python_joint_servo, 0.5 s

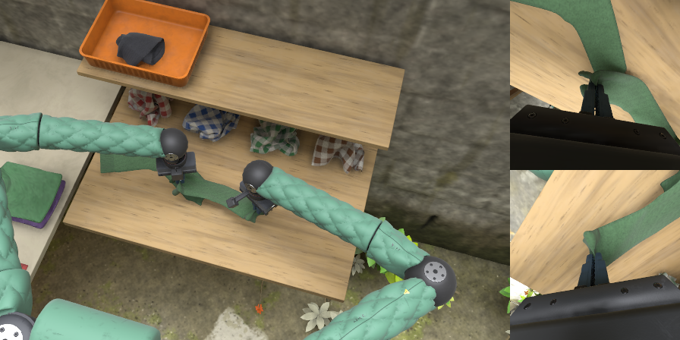R joints 88 45 -95 119 84 -85 -76, 664 -137 112, 0 0 -100, 51 86 0, 3. L joints 96 41 -106 114 89 -78 96, 690 118 111, -1 0 -100, 40 -92 0, 4. Torso joints 647. Base. Camera -19 -317 1705, 45 13 -89, 28 -96 1
right.servo_j([1.529, 0.794, -1.663, 2.069, 1.475, -1.475, -1.324])
right.gripper.move(0.003)
left.servo_j([1.680, 0.719, -1.843, 1.996, 1.560, -1.356, 1.675])
left.gripper.move(0.004)
torso.move(0.647)
base.move(0.000, 0.000, 0.000)

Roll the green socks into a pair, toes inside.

right.servo_j([1.522, 0.606, -1.659, 1.950, 1.477, -1.473, -1.257])
right.gripper.move(0.001)
left.servo_j([1.688, 0.852, -1.865, 1.958, 1.559, -1.354, 1.504])
left.gripper.move(0.006)
base.move(0.000, 0.000, 0.001)
